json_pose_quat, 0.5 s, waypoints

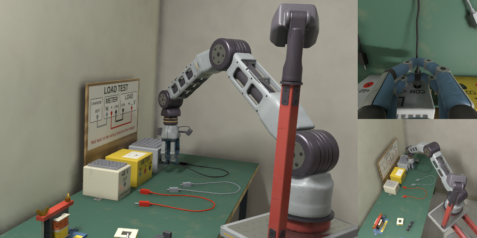R 959 -30 53, -5 -3 -100, -61 79 1, 0, tips 19 -6 147, 18 4 147, -18 12 145, -18 -11 145. Base. Camera -388 990 492, 78 -61 -16, -61 -79 6
{"arm": {"position": [0.959, -0.030, 0.053], "rotation": [0.028, 0.323, -0.946, 0.006], "gripper": 0.000, "thumb": [0.019, -0.006, 0.147], "index": [0.018, 0.004, 0.147], "middle": [-0.018, 0.012, 0.145], "ring": [-0.018, -0.011, 0.145]}, "base": [0.000, 0.000, 0.000]}

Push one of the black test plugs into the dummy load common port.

{"arm": {"position": [0.973, -0.020, 0.053], "rotation": [0.027, 0.323, -0.946, 0.006], "thumb": [0.018, 0.028, 0.122], "index": [0.018, -0.040, 0.109], "middle": [-0.018, -0.031, 0.114], "ring": [-0.018, 0.030, 0.115]}, "base": [0.000, 0.000, -0.001]}
